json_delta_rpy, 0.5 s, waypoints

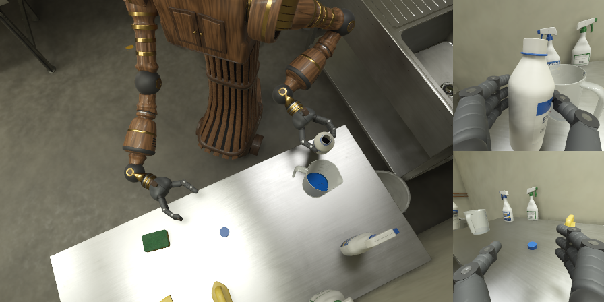R 668 121 1019, 18 98 0, 98 -18 0, 94, tips 0 -57 145, 23 55 147, 0 55 147, -23 55 147. L 286 517 1062, 52 85 -11, 81 -53 -27, 63, tips 0 44 145, 23 -36 146, 0 -36 146, -23 -36 146. Camera 820 395 2191, -31 -17 -94, -36 93 -5

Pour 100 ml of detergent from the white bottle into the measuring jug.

{"right": {"position": {"x": 0.1, "y": 0.0, "z": -0.2}, "grip": 0.75, "thumb": {"thumb_x": 0.0, "thumb_y": 0.4, "thumb_z": -0.2}, "index": {"index_x": 0.0, "index_y": 0.3, "index_z": 0.0}, "middle": {"middle_x": 0.0, "middle_y": 0.3, "middle_z": 0.0}, "ring": {"ring_x": 0.0, "ring_y": 0.3, "ring_z": 0.0}}, "left": {"position": {"x": 70.6, "y": -91.5, "z": 16.5}, "rotation": {"roll": -10.1, "pitch": -11.9, "yaw": -21.9}, "grip": 0.38, "thumb": {"thumb_x": 0.0, "thumb_y": -27.6, "thumb_z": -5.8}, "index": {"index_x": 0.0, "index_y": 14.4, "index_z": -2.6}, "middle": {"middle_x": 0.0, "middle_y": 14.9, "middle_z": -2.5}, "ring": {"ring_x": 0.0, "ring_y": 14.8, "ring_z": -2.5}}}
